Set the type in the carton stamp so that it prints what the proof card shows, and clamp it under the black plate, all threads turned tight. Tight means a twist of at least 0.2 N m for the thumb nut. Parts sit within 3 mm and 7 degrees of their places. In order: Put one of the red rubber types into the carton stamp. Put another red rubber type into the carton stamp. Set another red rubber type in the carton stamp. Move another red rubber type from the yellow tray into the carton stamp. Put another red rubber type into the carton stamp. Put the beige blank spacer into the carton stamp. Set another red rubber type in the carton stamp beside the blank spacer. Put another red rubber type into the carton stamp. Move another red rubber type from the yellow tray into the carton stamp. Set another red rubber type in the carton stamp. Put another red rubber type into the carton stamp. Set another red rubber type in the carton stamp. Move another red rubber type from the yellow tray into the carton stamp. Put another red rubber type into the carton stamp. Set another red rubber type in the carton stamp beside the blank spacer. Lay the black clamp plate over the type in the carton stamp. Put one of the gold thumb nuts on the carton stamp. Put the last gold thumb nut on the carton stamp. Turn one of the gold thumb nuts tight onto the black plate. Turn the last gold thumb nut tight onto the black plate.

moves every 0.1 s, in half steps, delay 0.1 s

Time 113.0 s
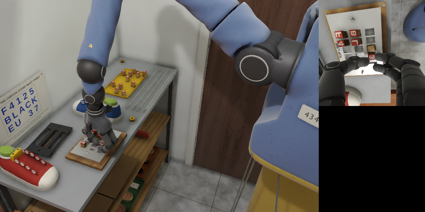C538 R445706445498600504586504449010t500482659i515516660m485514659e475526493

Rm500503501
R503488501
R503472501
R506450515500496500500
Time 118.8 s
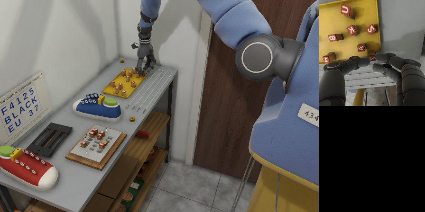C538 R482708597500600500554500584009t500484658i515517661m485512658e504530530

R501422485500502500500i500496498
R492414462499510503500t500502499m500501501
R486418435499518503500
R477436402499526503500t500501499i500497498
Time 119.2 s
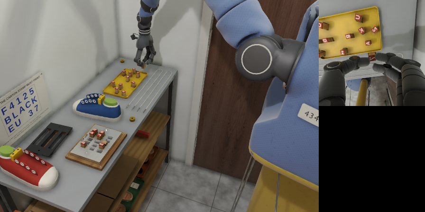C538 R481691592499600500558501582009t500484659i515517661m485513659e508518524

R471460376500534504500e524446461
R469480364498536505500i500497499m500501501
R471492363498536505500
R470496361500538504500m500501500
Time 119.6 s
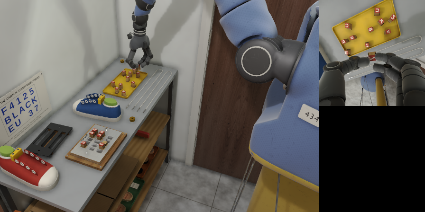C538 R475684566495600501575503566009t500483659i515516660m485514660e513504514

R470498361500538504500
R470496361500536504500
R472496365500536504500
R472496365501536504500
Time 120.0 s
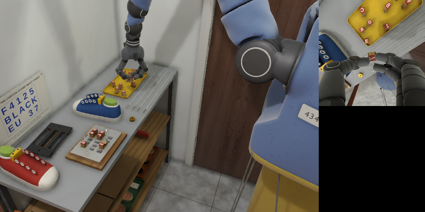C538 R468684537493600503590505542010t500483659i515516661m485514659e515498506

R471496363501538504500
R470498361500538506500t500502499
R469498364502536506500m500499500
R470498361501536504500
